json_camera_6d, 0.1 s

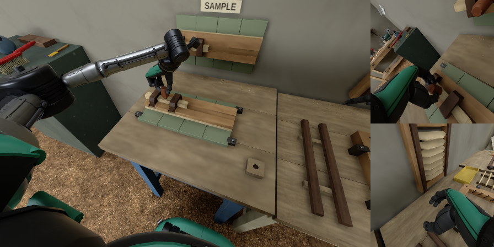R 546 -71 451, 0 0 100, 100 -7 0, 48, tips 15 15 125, 24 78 125, 6 78 125, -10 40 66, -21 39 59. L -83 -137 587, 4 64 77, 76 48 -44, 23, tips 15 -28 124, 24 -66 125, 6 -66 125, -10 -40 62, -21 -39 56. Base. Head 22 44. Camera 465, -4 -64 -77
{"right": {"position": [0.546, -0.071, 0.451], "rotation": [-0.070, -0.998, 0.002, 0.998, -0.069, 0.003], "gripper": 0.048, "thumb": [0.015, 0.015, 0.125], "index": [0.024, 0.078, 0.125], "middle": [0.006, 0.078, 0.125], "ring": [-0.010, 0.040, 0.066], "little": [-0.021, 0.039, 0.059]}, "left": {"position": [-0.083, -0.137, 0.587], "rotation": [0.655, -0.597, 0.464, 0.755, 0.484, -0.442], "gripper": 0.023, "thumb": [0.015, -0.028, 0.124], "index": [0.024, -0.066, 0.125], "middle": [0.006, -0.066, 0.125], "ring": [-0.010, -0.040, 0.062], "little": [-0.021, -0.039, 0.056]}, "base": [0.000, 0.000, 0.000], "head": [0.379, 0.770]}

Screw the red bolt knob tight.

{"right": {"position": [0.545, -0.071, 0.451], "rotation": [-0.070, -0.998, 0.002, 0.998, -0.070, 0.003], "gripper": 0.048, "thumb": [0.015, 0.015, 0.125], "index": [0.024, 0.079, 0.125], "middle": [0.006, 0.079, 0.125], "ring": [-0.010, 0.040, 0.065], "little": [-0.021, 0.039, 0.059]}, "left": {"position": [-0.084, -0.137, 0.588], "rotation": [0.909, -0.343, 0.238, 0.416, 0.688, -0.594], "gripper": 0.008, "thumb": [0.017, -0.043, 0.119], "index": [0.023, -0.058, 0.123], "middle": [0.006, -0.059, 0.123], "ring": [-0.010, -0.040, 0.059], "little": [-0.020, -0.040, 0.054]}, "base": [0.000, 0.000, 0.000], "head": [0.378, 0.770]}
